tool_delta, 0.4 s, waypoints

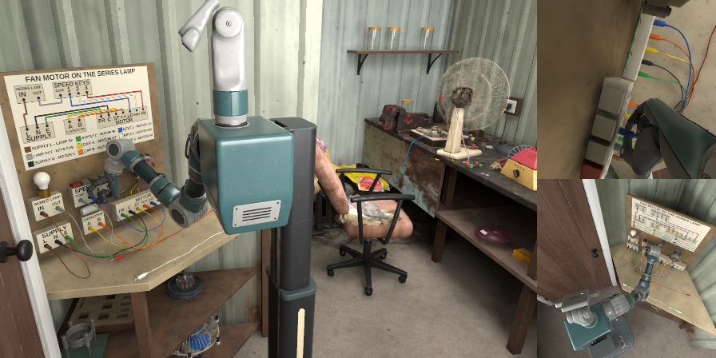R -630 544 1239, -79 49 -37, 33 85 40, 0, tips 15 37 105, 18 58 109, 7 45 62, -10 43 56, -22 42 51. Base. Camera 1520, 0 35 94, 100 0 0

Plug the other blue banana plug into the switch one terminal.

R499499500500500499505t500496499i500504499m500500500r500500500l500500500 B500500500
